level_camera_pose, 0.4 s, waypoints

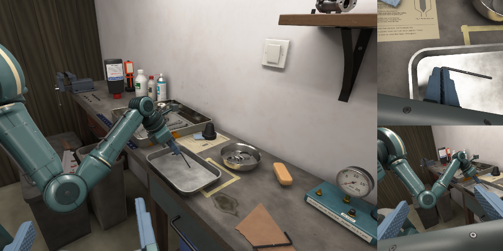R -111 210 182, -30 7 95, 95 -2 30, 110. L -32 408 670, 50 85 19, 36 0 -93, 3. Camera 445, 1 42 91, 100 -3 0
R472552296470507595595498530110 L492602418550585519536500407003

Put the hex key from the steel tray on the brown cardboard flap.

L492596417550584519536500407000
